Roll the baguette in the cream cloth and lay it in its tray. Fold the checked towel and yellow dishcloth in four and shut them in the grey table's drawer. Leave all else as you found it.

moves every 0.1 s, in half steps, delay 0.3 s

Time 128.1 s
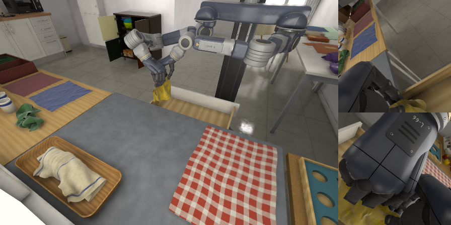C540 R486601431500600499592500460001t515535624i522551626m504552626r487547622l472549610e480570506 L496601450500600500592500460001t515470624i521454624m505454625r488453622l472451609e590551402

R501556566e525516557 L502556564e477524536
R502578540e526536536 L502578540e486538527
R502594521e523544517 L502594521e492550518
R502598510504500502500e521544507 L503598508501500503500e499554513
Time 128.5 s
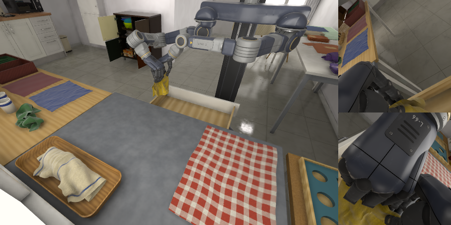C540 R484607451500600499592500460001t515535624i522551626m504552626r487547622l472549610e484572525 L494607470500600499592500460001t515470624i521454624m505454625r488453622l472451609e582551412

R506596507505500504500e520540500 L506596505503500503500e503552508
R515586500503500508500e516534498 L515588500506500507500e511548496
R525576494503500512500 L525578494506500511500
R536566483507500514500e517538488 L536568483505498513500
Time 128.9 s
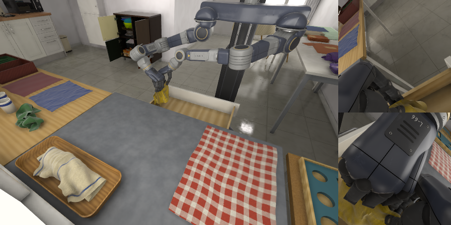C540 R484628455499600501592501460001t515535624i522551626m504552626r487547622l472549610e490581530 L494628474500600500592500460001t515470624i521454624m505454625r488453622l472451609e580561417

R547560478507500514500e515536482 L548562476505498513500
R556556473507500514500e511528481 L556556473506500511500
R561552473505500513500e508524477 L561552473506500511500
R562548471505500513500 L563550472506500511500
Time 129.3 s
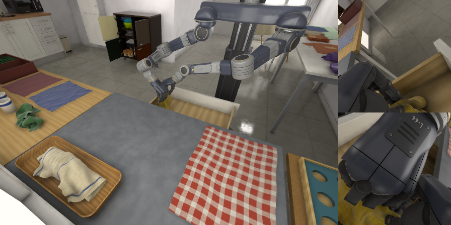C540 R490645453491599505591510460001t515535624i522551626m504552626r487547622l472549610e494589529 L499645472492600504592509461001t515470624i521454624m505454625r488453622l472451609e584571413

R562544471505500513500 L563548472506500511500
R559538472506500511500 L559542472505500509500t502481494
R556532473505500509500 L555534475505500509500
R549526478503500508500 L549526478503500508500
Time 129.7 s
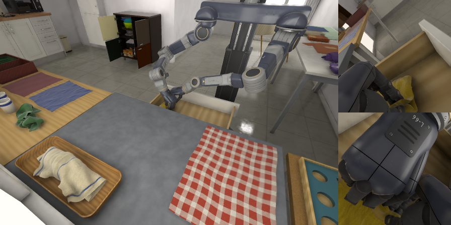C540 R502656447481598510590521461001t515535624i522551626m504552626r487547622l472549610e496595525 L512656466483598509590519461001t515469624i521454624m505454625r488453622l472451609e597582403

R541520481501500507500 L541520481502500505500
R531512485502500505500 L530514487
R519506491 L521510492501500503500
R511502496
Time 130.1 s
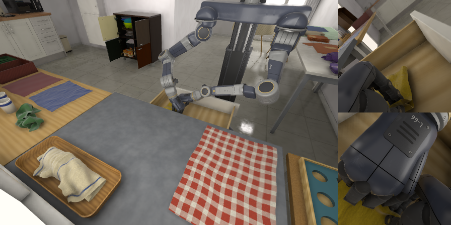C540 R513663441474596513588529462001t515535624i522551626m504552626r487547622l472549610e496599517 L523663460477596512589526462001t515469624i521454624m505454625r488453622l472451609e614594399

R504500500
hold
hold
hold
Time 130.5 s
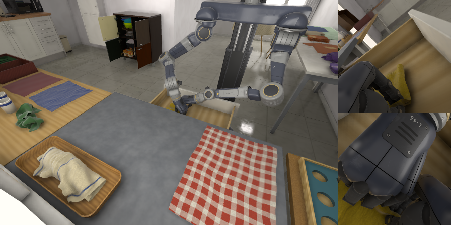C540 R516665439473595514587531462001t515535624i522551626m504552626r487547622l472549610e497601514 L526665459475596513588528462001t515469624i521454624m505454625r488453622l472451609e621597398

hold
L503500499
R500498500 L503500497
hold
L502500501
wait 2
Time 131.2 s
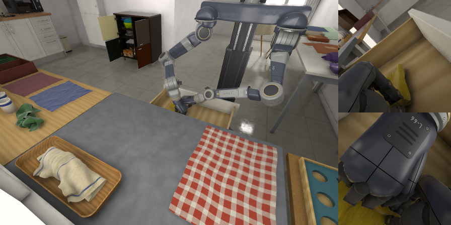C540 R516665439473595514588530462001t515535624i522551626m504552626r487547622l472549610e497601514 L526665458475596513588528462001t515469624i521454624m505454625r488453622l472451609e621597397

Rt501518494i498492497m500496498r500503500l499503500 Lt502484495i499506497m499502498r499497500l499497501
R503500499t500502498i499509501m499510500r499514502l497511502 Lt501497499i501490502m499489501r498483502l497488502
Rt500484500i500524501m499524500r499532502l499529501 Lt500513501i501472503m499472502r498470501l499471501
Rt500476500i500525500m500527499r499530500l501530500 Lt500520501i501467502m500471501r499470500l500473500
Rt500476501i500524499r501521499 Li500474499r501481498l502481499
Rt500488500i499511498m500510499r501508498l501510498 Lm500488499r502491498l502491498
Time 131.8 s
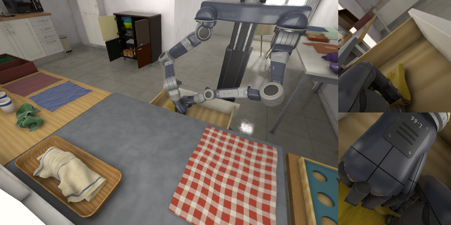C540 R516665439473595514588530462002t515536624i521553626m504554626r487551622l471553610e497601514 L526665458475596513588528462001t515468623i520452625m504451625r487449623l471447610e620597397

Rm500503500r501503499l501504499 Lm500494499l501494499
Li500499500l501496499
hold
hold
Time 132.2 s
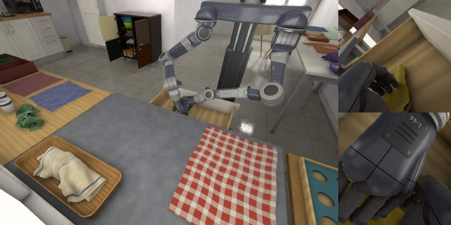C540 R516665439473595514588530462053t515513624i521581626m504580625r487581623l472582610e497601514 L526665458475596513588528462051t515487624i521420626m504422626r487420622l472420610e620597397

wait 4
R504496502 L504496500
R507490499 L507490499
R510476498e488490492 L511476496
R513456495 L515458496
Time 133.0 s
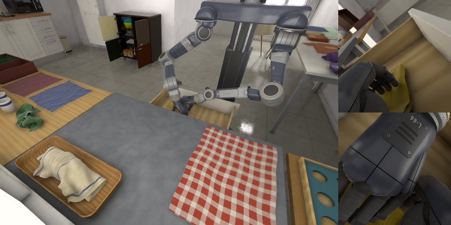C540 R516665439473595514588530462054t515512624i521581625m504581625r487582622l473584609e497601514 L526665458475596513588528463054t515488624i521419626m504419625r488418622l473416609e620597397

R514436498 L520436496499500497500
R512418499497504497500 L525418494498498495500
R506412496493510490500 L537416486498492490500
R502418495490518484500 L555426475494484484500e526454468
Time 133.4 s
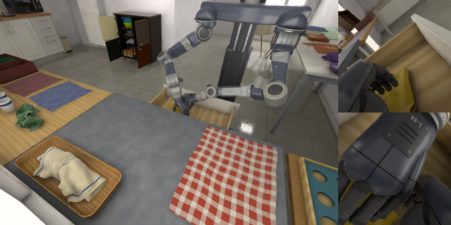C540 R518658438473595514588530462054t515512624i521581625m504581625r487582622l473584609e495599513 L528658457475596513588528463054t515488624i521419626m504419625r488418622l473416609e622595395

R500428491488522479500 L568434465492480479500
R497432488485526476500 L578440458492476474500
R497438481484528477500 L575444451494476475500
R502444472488530483500e504502506 L564446441494474480500e540444470
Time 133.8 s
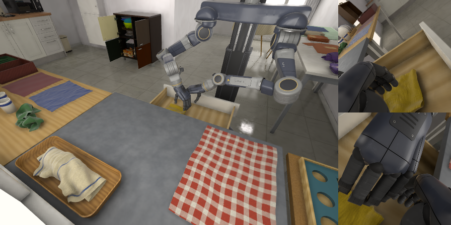C540 R520640437482598510586520453054t515512624i521581625m504581625r487582622l473584609e493596515 L538641453483598507593518469054t515488624i521419626m504419625r488418622l473416609e627586388

R506452459492530490500 L553452427495472487500e550446477
R509464442496530494500 L540460413497472492500
R512476431499530497500 L534470401499472497500
R512484424500530500500 L530478395500472500500
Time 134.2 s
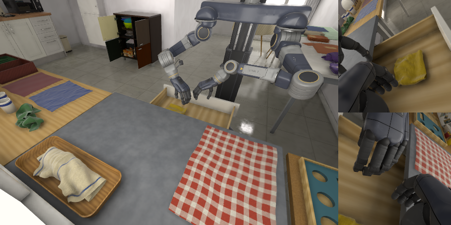C540 R520627431498600501575502434054t515512624i521581625m504581625r487582622l473584609e496598519 L553629441498600501599502487054t515488624i521419626m504419625r488418622l473416609e635575382

R515488423499530502500 L531486393500472500500e575476503
R514492425499530502500 L529488392500472500500e567474506
R512494424497530501500 L528492394500472500500e564482509
R512496424497532501500 L528494394500470500500e554486511
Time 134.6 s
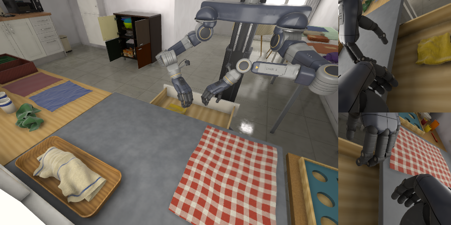C540 R522622416501600501558500419054t515512624i521581625m504581625r487582622l473584609e492596508 L560623418500600500600500509054t515488624i521419626m504419625r488418622l473416609e652568379

R512498424500532500500 L530496395498470499500
R512500424500530500500 L530498395498472499500
R512500424499530502500 L528500394500472500500
R512502424499530502500e512484431 L528500394500472500500e524494506
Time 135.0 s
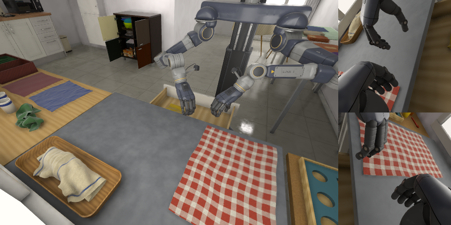C540 R524621399500600501538500407054t515512624i521581625m504581625r487582622l473584609e491594494 L566622395500600501595500531054t515488624i521419626m504419625r488418622l473416609e666563381

R512504424497530501500e516484430 L530502395498472499500e515492505
R512504424497532501500e522486431 L530504395498472499500e509496504
R511506426499532502500e528484429 L528504394500470500500e502502501
R511508426500530500500e532484429 L528506394499470502500e496504500
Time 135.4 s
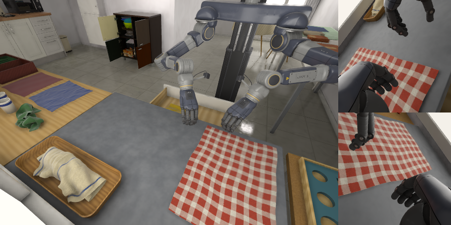C540 R527622381500600501516501401054t515512624i521581625m504581625r487582622l473584609e493591478 L572622371500600501587499550054t515488624i521419626m504419625r488418622l473416609e673562383

R512510424498530499500e538484431 L530510395497472501500e488506497
R511512426497530501500 L529512397498472499500e481508494
R511514426499530502500 L526514398498472499500e472506489
R511520428499530502500 L526520398498474499500
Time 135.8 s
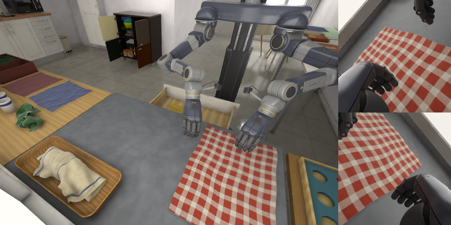C540 R529624364501600501492501400054t515512624i521581625m504581625r487582622l473584609e498588463 L578624347500600501573500568054t515488624i521419626m504419625r488418622l473416609e674562384

R509528432497528501500 L527528402498478499500
R508538438497522501500 L524536412500482500500
R507542450500514500500 L517542433499488502500
R503542469500508500500 L513544457497494501500
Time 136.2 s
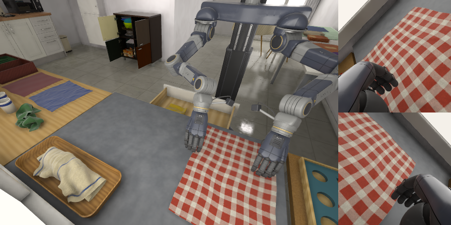C540 R532628348500600501470501405054t515512624i521581625m504581625r487582622l473584609e509583448 L584628324500600501558499581054t515488624i521419626m504419625r488418622l473416609e670564382

R499534487 L505534478
R498522499 L501520494e485508500
R498510504 L500512504
R498510504
